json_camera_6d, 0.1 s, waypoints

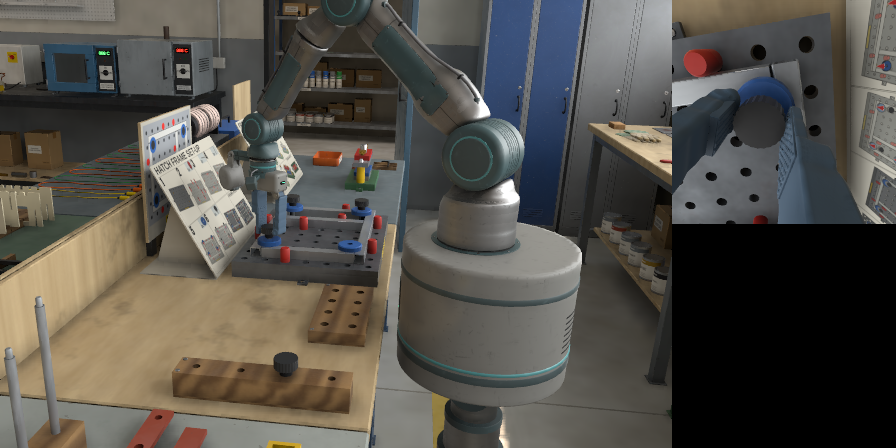R -180 10 1577, -3 95 30, -84 -19 51, 39. Base. Camera 598, 2 -95 -31
{"arm": {"position": [-0.180, 0.010, 1.577], "rotation": [-0.545, 0.237, -0.804, -0.838, -0.190, 0.512], "gripper": 0.039}, "base": [0.000, 0.000, 0.000]}

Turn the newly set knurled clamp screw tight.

{"arm": {"position": [-0.175, 0.007, 1.580], "rotation": [-0.790, 0.170, -0.589, -0.613, -0.261, 0.746], "gripper": 0.027}, "base": [0.001, 0.000, 0.000]}
